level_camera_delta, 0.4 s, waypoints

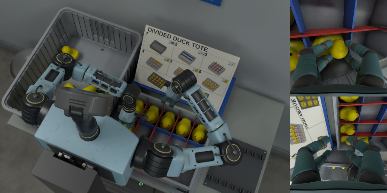R 87 1446 661, -18 97 18, -43 9 -90, 36, tips 19 -26 131, 19 26 131, -19 26 131, -19 -26 131. L -109 1631 585, -14 93 -33, -37 -36 -85, 24, tips 19 20 130, 19 -20 130, -19 -20 130, -19 21 130. Base. Camera 1699, -1 91 41, 100 1 0

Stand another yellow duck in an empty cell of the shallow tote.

R500500500500500500501t500500500i500500500m500500500r500500500 L501494503500500500510t500506500i500494500m500494500r500506500 B500500500
